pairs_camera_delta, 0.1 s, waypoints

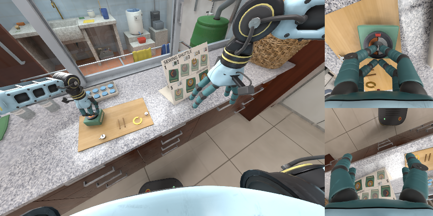R 170 -31 371, 0 61 79, -99 11 -9, 112, tips 19 -66 131, 19 66 131, -19 66 131, -19 -66 131. L -394 24 623, 0 61 79, -12 -78 61, 4, tips 19 8 132, 19 -12 131, -19 -9 131, -19 6 132. Base. Camera 591, 0 -61 -79

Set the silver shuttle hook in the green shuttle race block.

R: position x=+1 y=+0 z=+0 | L: position x=+0 y=+0 z=+0 rotation rx=-0.2 ry=-0.2 rz=+0.2 grip=+11 thumb thumb_x=+0 thumb_y=+7 thumb_z=-1 index index_x=+0 index_y=-3 index_z=+0 middle middle_x=+0 middle_y=-6 middle_z=-1 ring ring_x=+0 ring_y=+9 ring_z=-1 | base forward=+0 left=+0 turn_left=+0.0
